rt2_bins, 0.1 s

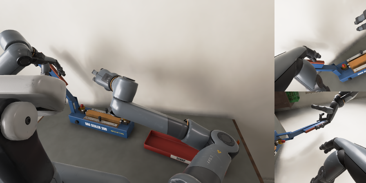R 553 90 288, 76 19 -62, 14 88 45, 96, tips 17 -13 122, 29 106 123, 6 107 125, -13 40 67. L 512 325 309, 0 0 -100, -100 0 0, 96, tips 17 13 122, 29 -106 123, 6 -107 125, -13 -40 67. Camera -59 -194 673, 82 19 -55, 22 -98 -2

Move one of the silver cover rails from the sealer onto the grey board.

0 122 123 119 132 154 112 0 128 128 128 128 128 128 128 128 128 128 128 128 128 128 128 128 128 128 0 128 128 128 128 128 128 128 128 128 128 128 128
